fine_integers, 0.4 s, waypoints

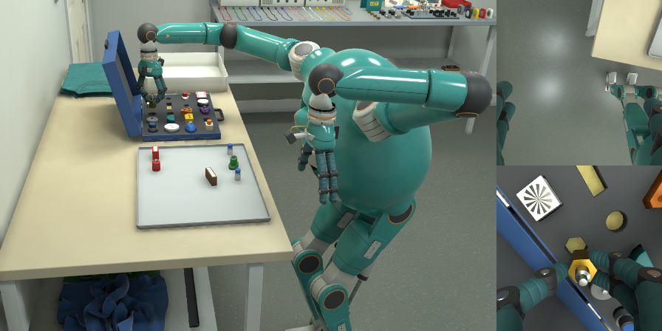R 552 -478 83, -1 2 -100, -78 62 2, 19, tips 0 -19 145, 12 17 147, -12 19 146. L 325 425 212, 1 0 -100, 0 -100 0, 126, tips 0 75 145, 12 -74 147, -12 -74 147. Base. Camera 825 1433 827, -28 -84 -46, -95 30 4
55214,-47765,8284,13594,-28275,-341,1947,0,-1854,14509,1152,1749,14658,-1151,1858,14632,32517,42473,21152,-31409,-30,-124,12610,0,7513,14545,1152,-7408,14653,-1151,-7408,14653,0,0,0

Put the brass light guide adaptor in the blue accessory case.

55367,-48545,6562,13587,-28300,-256,487,0,-816,14189,1152,933,14412,-1151,1108,14404,32540,42504,21139,-31408,-30,-118,12610,0,7516,14543,1152,-7410,14652,-1151,-7410,14652,0,2,0
